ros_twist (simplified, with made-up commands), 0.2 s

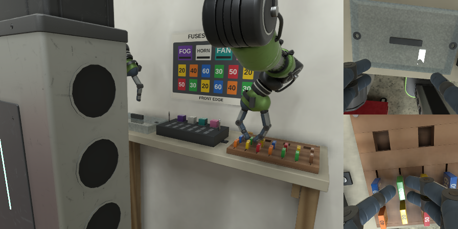R 439 -191 894, 0 0 -100, -2 -100 0, 13, tips 0 -15 146, 12 14 146, -12 15 146. L 405 312 986, 4 1 -100, -1 -100 -1, 80, tips 0 50 145, 12 -48 147, -12 -48 147. Base. Camera -296 -344 1118, 83 52 -22, 54 -84 1

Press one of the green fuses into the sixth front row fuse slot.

right_twist: {linear: {x: 0.000, y: 0.000, z: -0.005}, angular: {x: 0.00, y: 0.00, z: 0.00}}
right_gripper: {position: 0.004}
right_thumb: {thumb_x: 0.000, thumb_y: 0.000, thumb_z: 0.000}
right_index: {index_x: 0.000, index_y: 0.000, index_z: 0.000}
right_middle: {middle_x: 0.000, middle_y: 0.000, middle_z: 0.000}
left_twist: {linear: {x: 0.000, y: 0.000, z: 0.000}, angular: {x: 0.00, y: 0.00, z: 0.00}}
left_gripper: {position: 0.081}
left_thumb: {thumb_x: 0.000, thumb_y: 0.000, thumb_z: 0.000}
left_index: {index_x: 0.000, index_y: 0.000, index_z: 0.000}
left_middle: {middle_x: 0.000, middle_y: 0.000, middle_z: 0.000}
cmd_vel: {linear: {x: 0.000, y: 0.000}, angular: {z: 0.00}}
